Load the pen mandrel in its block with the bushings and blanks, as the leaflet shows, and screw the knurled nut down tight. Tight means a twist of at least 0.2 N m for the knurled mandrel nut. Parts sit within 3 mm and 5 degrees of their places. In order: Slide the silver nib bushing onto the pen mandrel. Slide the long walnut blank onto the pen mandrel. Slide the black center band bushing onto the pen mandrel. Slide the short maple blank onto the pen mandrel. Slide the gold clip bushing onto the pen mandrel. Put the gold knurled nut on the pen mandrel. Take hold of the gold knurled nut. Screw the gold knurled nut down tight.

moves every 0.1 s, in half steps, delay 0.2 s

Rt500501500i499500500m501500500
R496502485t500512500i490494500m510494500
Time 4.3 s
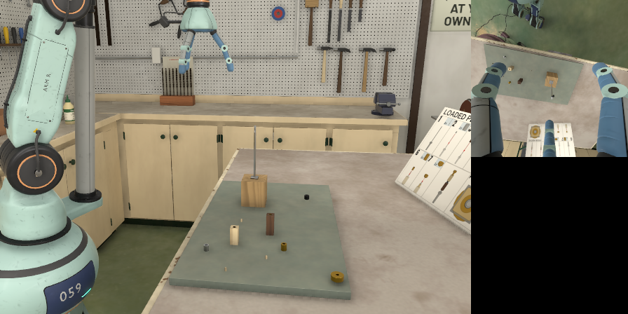C515 R475515535500600500545500589142t500418647i571541647m429541647e407475486

R493508462
R490510439t500510499i491495499m509495499
R487514421t500507499i491495499m509495499
R484516411t500506500i490495500m510495500
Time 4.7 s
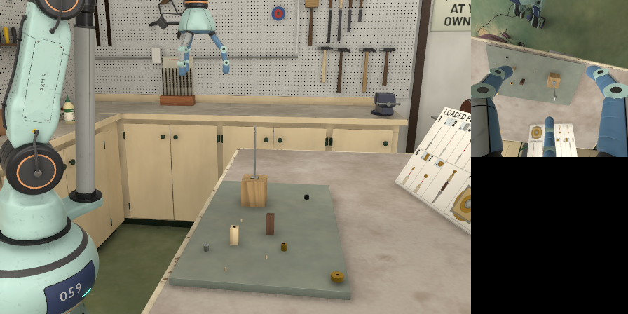C515 R474516529500600500545500589126t500429647i561535647m439535647e405474484

R481518405t500505500i490494500m510494500
R482518402t500506500i489494500m511494500
R483518401t500507500i490494500m510494500
R482518400t500508500i490494500m510494500
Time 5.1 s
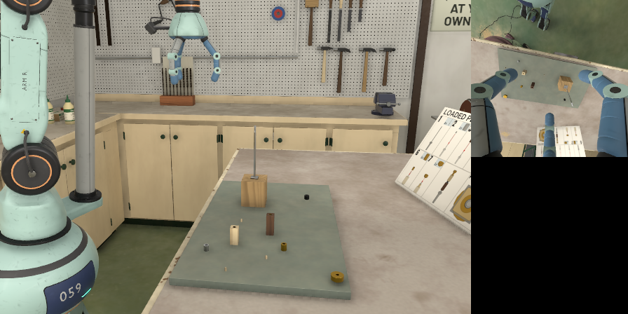C515 R469520507500600501545499589101t500437647i549528647m451528647e391472474

R482518400t500508500i490494500m510494500
R482518402t500509500i490494500m510494500
R482518402t500509500i490494500m510494500
R483518401t500510500i490494500m510494500
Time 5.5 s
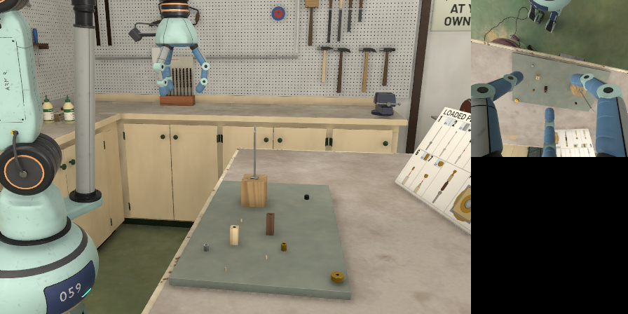C515 R466524487500600501545499589079t500446646i538522647m462522647e382471472

R483518401t500512500i490494500m510494500
R483518404t500512500i489494500m511494500
R485516410t500512500i489494500m511494500
R488514420t500512500i495497500m505497500
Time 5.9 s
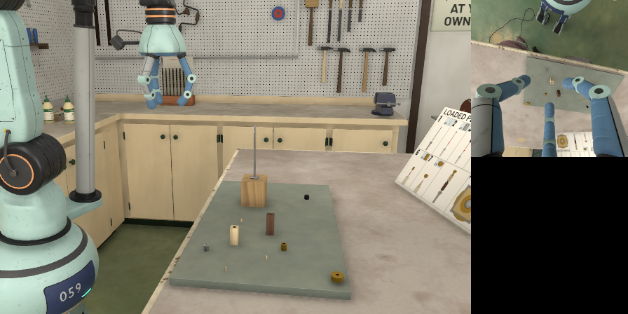C515 R461529464500600501545499589049t500461647i525515647m475515647e376471477

R489512435t500512500i495497500m505497500
R494508457t500509500i499499500m501499500
R498504481t500508497i486492494m514492494
Rt500504500i499499500m501499500
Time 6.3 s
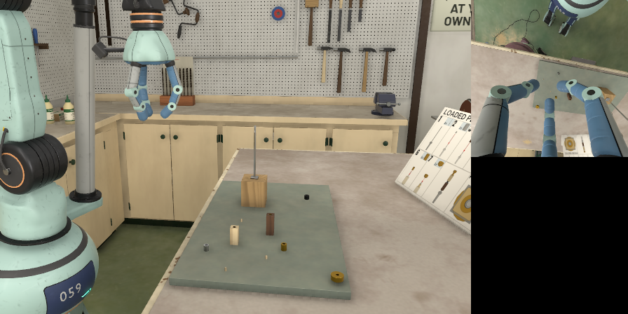C515 R458531449500600501545499589029t500476647i518511647m482511647e377471480

Rt500509497i489494495m511494495
Rt500498501i505503502m495503502
Rt500499501i505503502m495503502 B500503502
B500509506
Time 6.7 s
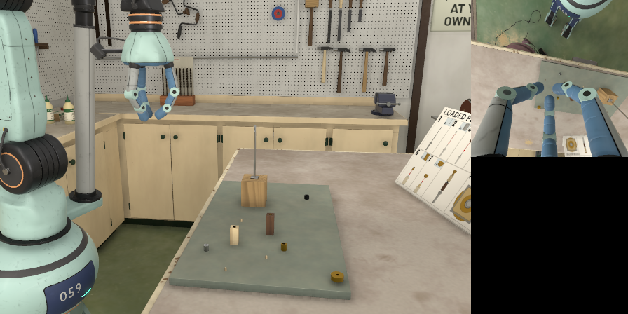C515 R458531449500600500545500589012t500483645i510506644m490506644e378471480

B500517512
B499524516
B499528519
B499529519
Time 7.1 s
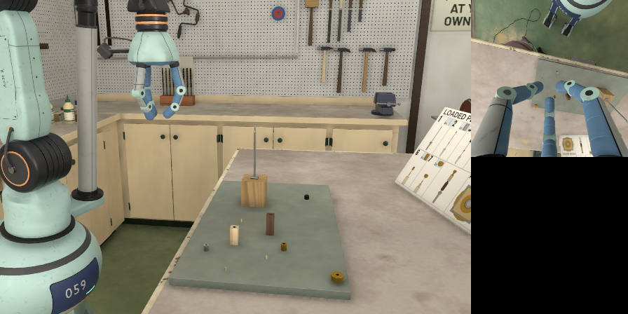C515 R461531455500600500543500590024t500480646i517510647m483510647e379471483

B499525517
B500518513
B500510507
hold
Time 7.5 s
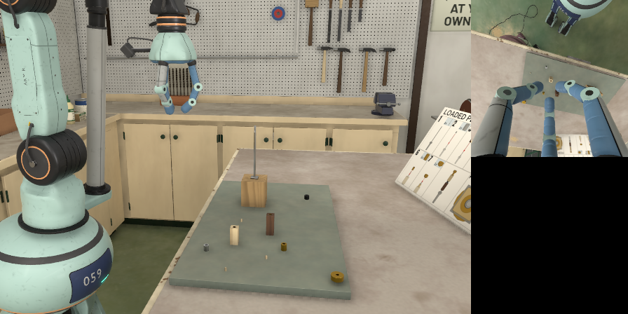C515 R468531472500600500538500593024t500480646i517510647m483510647e385471495

hold
hold
hold
hold
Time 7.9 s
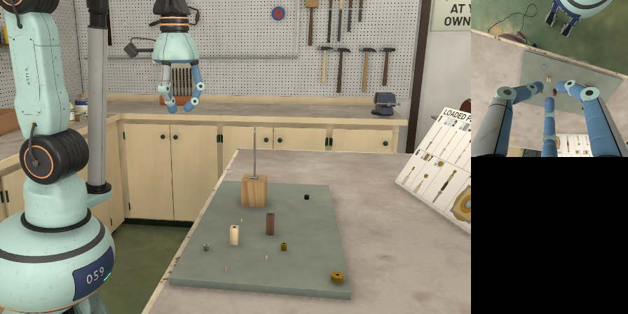C515 R468531472500600500537500593024t500480646i517510647m483510647e385471496

R504522499
R510548497
R515566493
R518576494
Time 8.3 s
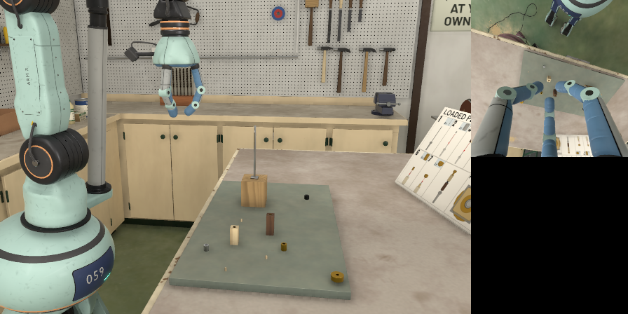C515 R469535472500600500537500593024t500480646i517510647m483510647e385471496

R521586494
R522592493
R521594491
R521596491
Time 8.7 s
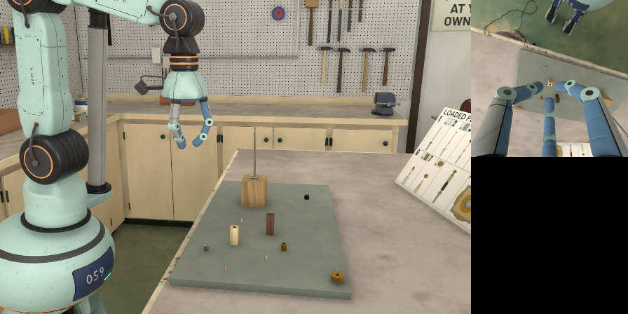C515 R473555470499600500537500593024t500480646i517510647m483510647e393471494

R522596493
R522594493
R522590493
R519588492
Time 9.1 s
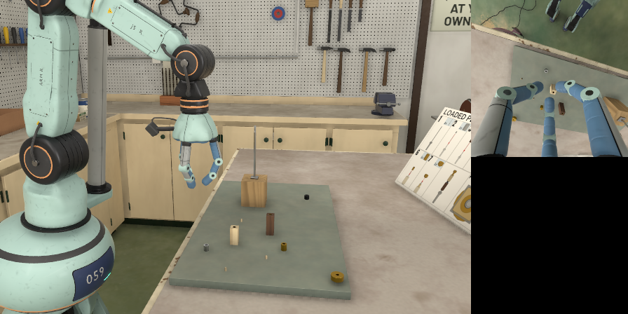C515 R478574469499600500537500593024t500480646i517510647m483510647e402472491

R513576494
R508564497
R504550499
R503538500
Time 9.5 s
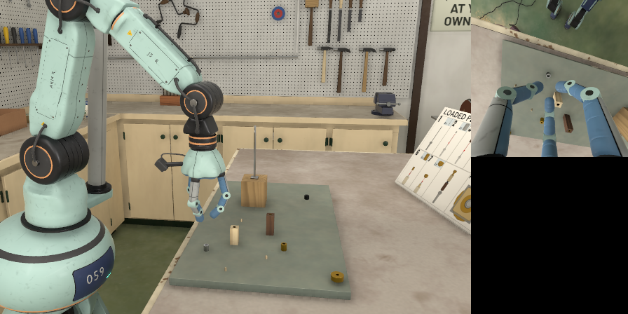C515 R481594467499600500537500593024t500480646i517510647m483510647e418476486

R500522500
R500508500
R500502500
hold
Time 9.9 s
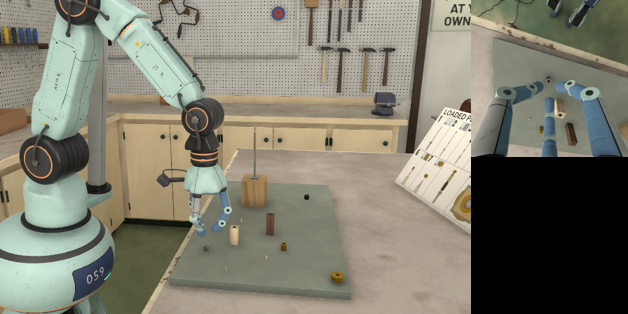C515 R482599467500600500537500593024t500480646i517510647m483510647e421477485

hold
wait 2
R499514498
R499528498
R500536500
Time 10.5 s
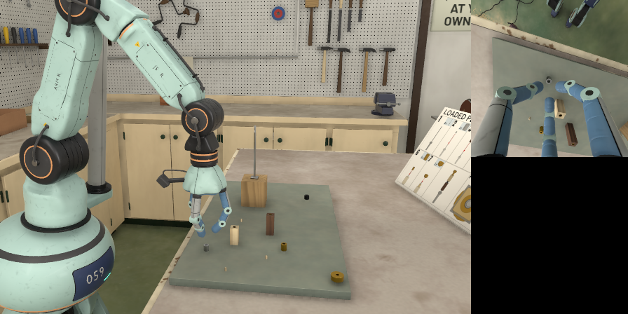C515 R482599467500600500537500593024t500480646i517510647m483510647e421478485

R500534500
R500528500
R500522500
R499514498
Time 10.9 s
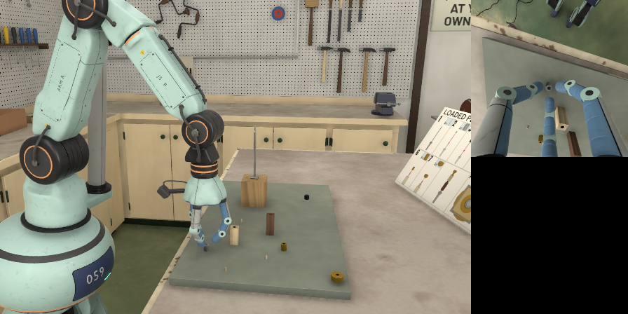C515 R482607467500600500537500593024t500480646i517510647m483510647e427480483

hold
R500502500
hold
hold
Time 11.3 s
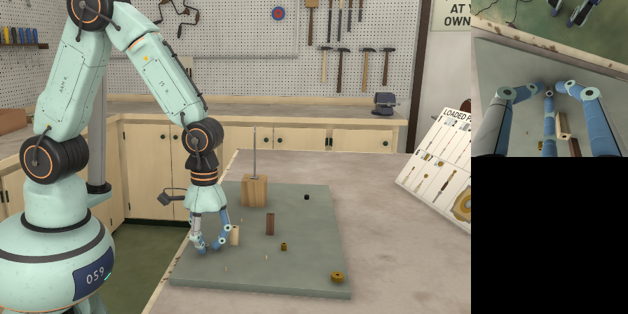C515 R482610467500600500537500593024t500480646i517510647m483510647e428481483

hold
Rt500505500i496497500m504497500
hold
Rt500505500i495497500m505497500
Rt500505500i495497500m505497500
Rt500505500i495498500m505498500
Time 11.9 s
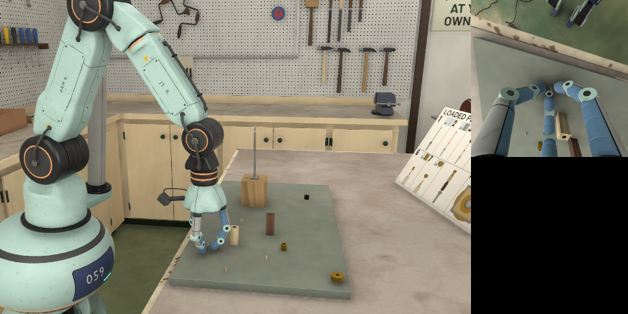C515 R482610467500600500537500593016t500484646i514508647m486508647e428481483

Rt500505500i495497500m505497500
Rt500501500i498499499m502499499
Rt500503498i495497497m506497497
Ri494497496m506496496
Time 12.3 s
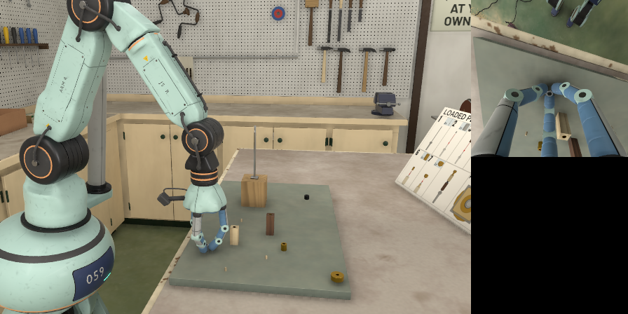C515 R482610467500600500537500593009t500488647i511506648m489506648e428481483

R500500500t500504498
hold
Ri496498498m505497497
hold
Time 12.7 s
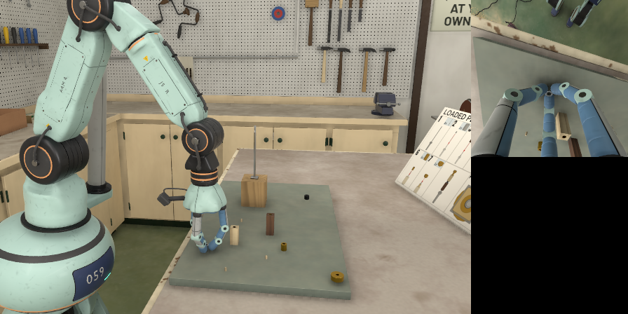C515 R482610467500600500537500593008t500488647i510505647m489506647e428481483

R500490500
R500474500
R502458506500498500500
R505444516500494500500
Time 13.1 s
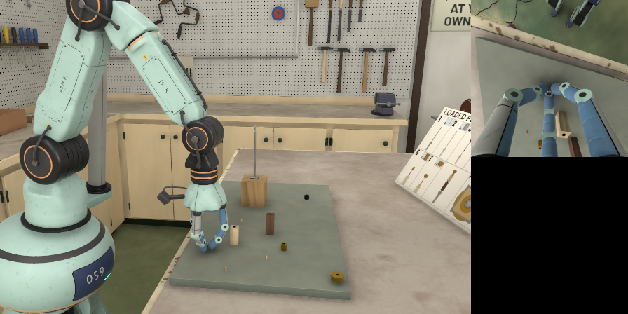C515 R482608467500600500537500593008t500488647i510506647m489506647e428480483

R514436534500490500500
R524438560500488500500
R532440576500486500500
R534440582500484500500
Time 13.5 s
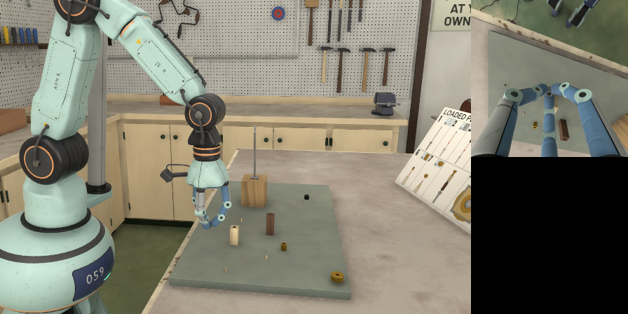C515 R485594475500600500531500595008t500488647i510506647m489506647e419476488

R533440581500484500500
R533440581503484500500
R534440585503484500500
R534440585500484500500
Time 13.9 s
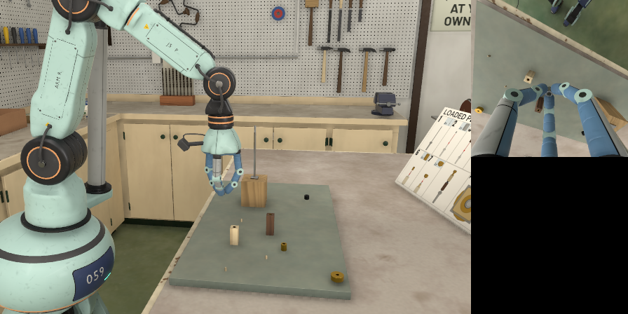C515 R492580492500600499519501598008t500488647i510506647m489506647e416475492

R534440582500484500500
R533440581503484500500
R533440581503486500500
R534440582500486500500
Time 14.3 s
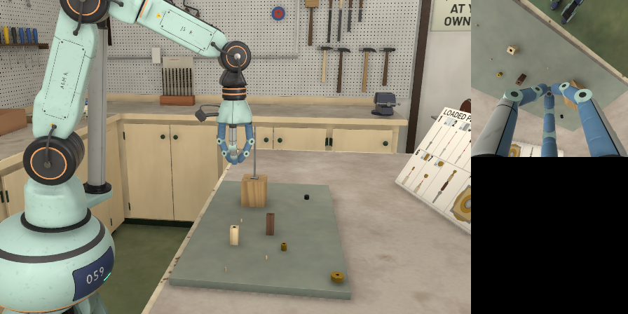C515 R500567511501600499507501600008t500488647i510506647m489506647e419476495

R533442581500484500500
R533442581501484502500
R530446573502484499500
R527454563502484499500
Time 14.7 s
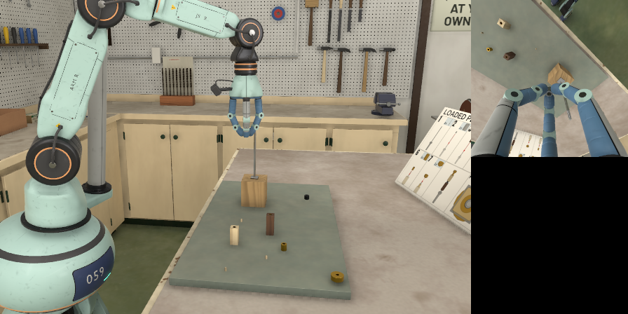C515 R507553529500600498496502600008t500488647i510506647m489506647e426479501

R520472548500488500500
R513494533500494500500
R509506518
R505508506
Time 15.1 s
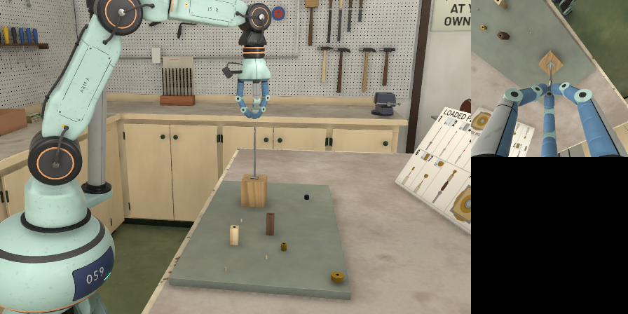C515 R512547540501600498487502599008t500488647i510506647m489506647e432482506

hold
hold
hold
hold
hold
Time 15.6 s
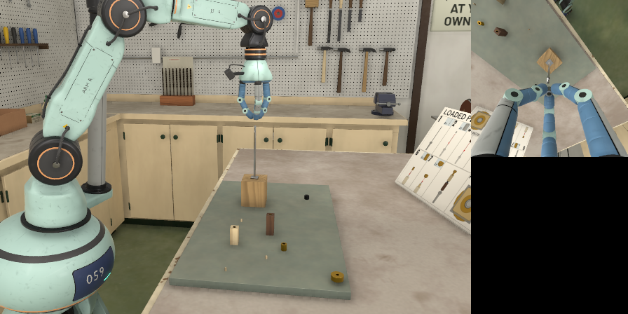C515 R513548541501600498487502599008t500488647i510506647m489506647e433483507

hold
hold
Rt500504498i497497498
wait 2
R498508497
R497514492
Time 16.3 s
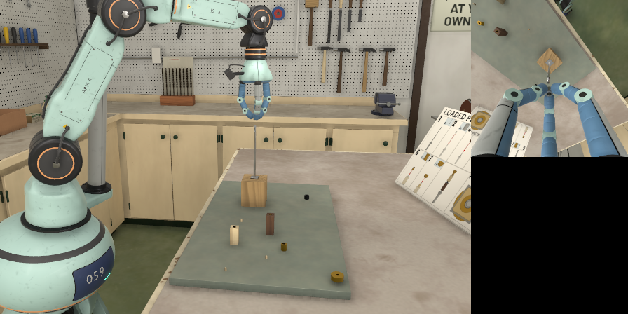C515 R513548541501600499487502599008t500488646i511505647m490506647e433483507

R498516494
R499516496
R499516498
R500512500
